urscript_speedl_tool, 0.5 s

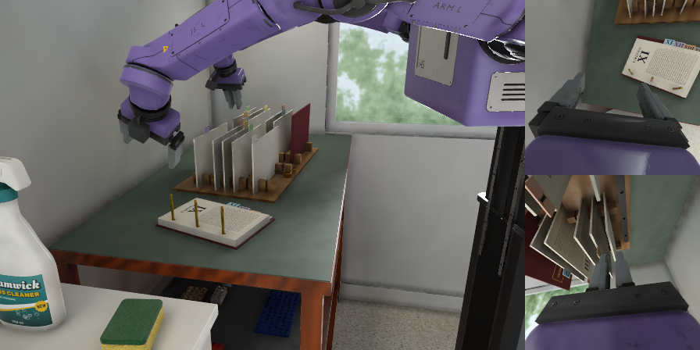R -92 242 1375, 16 89 44, -94 0 34, 15. L -223 228 810, -21 76 62, 87 44 -24, 94. Base. Camera 436, 0 34 94, 100 1 0

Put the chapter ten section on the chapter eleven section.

speedl(in_tool([0.045, 0.000, 0.115, 0.00, 0.00, 0.00]), a=5) # right
rq_move(214) # right
speedl(in_tool([0.000, 0.000, 0.000, 0.00, 0.00, 0.00]), a=5) # left
rq_move(0) # left
set_base([0.000, 0.000, 0.000])
